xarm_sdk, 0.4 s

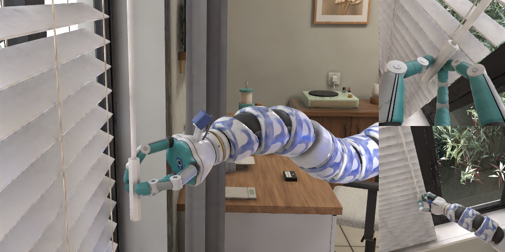R 172 774 1216, 6 98 -18, 100 -6 0, 11, tips 0 -22 146, 7 6 145, -6 6 144. Camera -456 1220 1503, 72 -64 -25, -67 -75 0
arm.set_servo_cartesian([172.2, 774.2, 1215.8, -179.3, -79.6, 86.0])
arm.set_gripper_position(65)
arm.move_thumb(0.0, -22.1, 146.0)
arm.move_index(7.3, 6.1, 144.6)
arm.move_middle(-6.3, 5.8, 144.3)

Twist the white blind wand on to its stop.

arm.set_servo_cartesian([168.3, 772.1, 1215.9, -179.9, -80.1, 67.3])
arm.set_gripper_position(0)
arm.move_thumb(0.0, -8.2, 139.9)
arm.move_index(1.2, -4.7, 139.6)
arm.move_middle(-2.4, -6.0, 139.4)
